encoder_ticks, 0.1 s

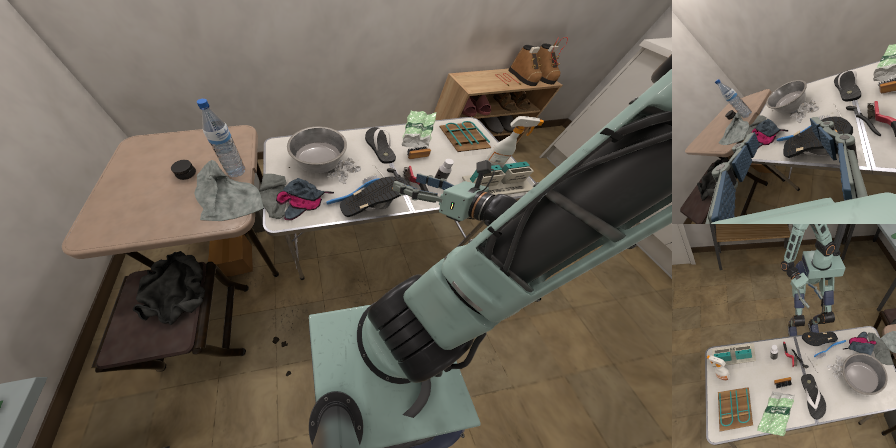R joints 67 26 5 137 80 69 33, 404 -158 262, 81 47 -36, 41 -88 -23, 90. Torso joints 305. Base. Camera -10 124 729, 55 -9 -83, -16 -99 0
2814,2345,2103,3606,2957,2827,2422,90,305,0,0,2048

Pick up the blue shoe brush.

2711,2319,2129,3594,3053,2658,2565,75,305,0,0,2048
